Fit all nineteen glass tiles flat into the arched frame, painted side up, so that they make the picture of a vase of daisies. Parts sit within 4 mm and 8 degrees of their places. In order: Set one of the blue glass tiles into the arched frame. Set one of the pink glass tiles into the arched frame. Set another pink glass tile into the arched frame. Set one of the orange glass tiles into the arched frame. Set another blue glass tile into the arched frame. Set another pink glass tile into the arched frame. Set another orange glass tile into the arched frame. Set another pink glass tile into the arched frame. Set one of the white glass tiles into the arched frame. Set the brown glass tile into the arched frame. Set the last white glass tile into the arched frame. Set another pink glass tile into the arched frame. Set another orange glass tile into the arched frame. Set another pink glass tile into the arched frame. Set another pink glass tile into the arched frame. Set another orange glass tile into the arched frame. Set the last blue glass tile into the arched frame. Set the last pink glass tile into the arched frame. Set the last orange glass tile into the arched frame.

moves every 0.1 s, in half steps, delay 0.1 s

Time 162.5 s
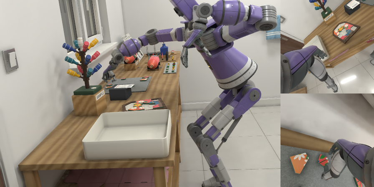C516 R430636816508600495416510554026t516518607i516575607m506543574r490540566e517561820 L560572613529594485595470496096t515512623i521394624m504394625r488393622e641533619

R495522489
R498518496
hold
R500502500
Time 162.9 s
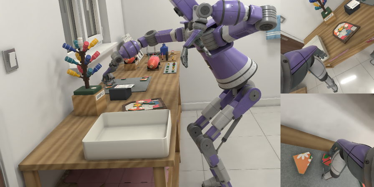C516 R429640814508600495416510553026t516518607i516575607m506543574r490540566e516563818 L560572613529594485595470496096t515512623i521394624m504394625r488393622e641533619

hold
hold
Rt501505500i500495500
hold
Ri501495500
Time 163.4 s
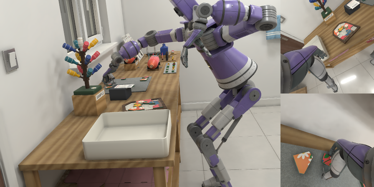C516 R429641814508600495416510553023t516520607i517573608m506543574r490540566e516563818 L560572613529594485595470496096t515512623i521394624m504394625r488393622e641533619

Ri501495500
Ri500495500
Rt500499500i500498500
Rt500502499i500498499m500500499
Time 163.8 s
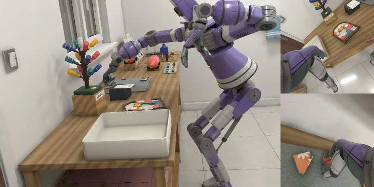C516 R429641814508600495416510553018t517522607i517568608m506543574r490540566e516563818 L560572613529594485595470496096t515512623i521394624m504394625r488393622e641533619

R500502500t500507498i501495498m500500497r500500497
Rt501509497i502492496
Rm500500497r500500497
Rt501510497i502489496m500500497r500500497
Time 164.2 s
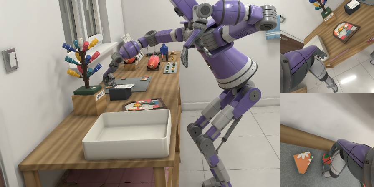C516 R429641814508600495416510553018t517523607i518568608m506543572r490540563e516563818 L560572613529594485595470496096t515512623i521394624m504394625r488393622e641533619

Rm500500497
R500496500m500500497r500500497
R500486500
R500472496m500500497r500501497
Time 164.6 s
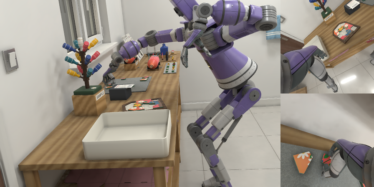C516 R429640814508600495416510553018t517523607i518568608m506543568r490540560e516563818 L560572613529594485595470496096t515512623i521394624m504394625r488393622e641533619

R503464490500496500500
R510458475500488500500m500500497r500501498
R521450452500478500500
R531444425500466500500m500501498r500501499e522466524
